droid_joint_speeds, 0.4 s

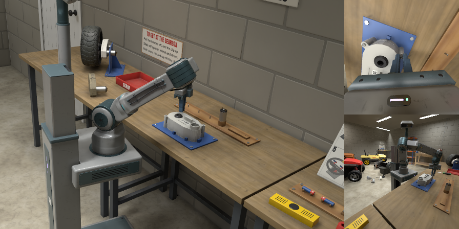R joints -128 -52 -90 117 -55 74 -64, 471 70 83, 0 0 -100, 83 56 0, 8. Torso joints 450. Base. Camera -498 -1463 888, 47 78 -42, 87 -48 7

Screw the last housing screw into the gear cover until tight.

[-0.05, 0.44, -0.35, 0.01, 0.37, -0.37, 1.76, 1.00, -0.001, 0.000, 0.000, 0.000]
